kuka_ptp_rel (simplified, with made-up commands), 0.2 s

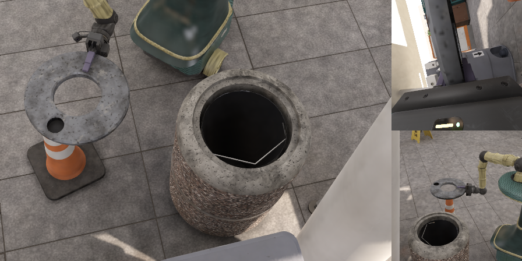R joints 26 96 9 100 -44 -95 -107, 596 -27 631, 95 31 0, -1 1 -100, 25. Torso joints 605. Camera 1252 637 2164, -40 -15 -91, -51 86 8

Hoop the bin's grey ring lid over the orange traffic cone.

PTP_REL {A1 1.02, A2 3.08, A3 2.64, A4 -4.49, A5 5.89, A6 1.60, A7 -0.44}
GRIP(0.4)
SET_torso({t1 0.9})
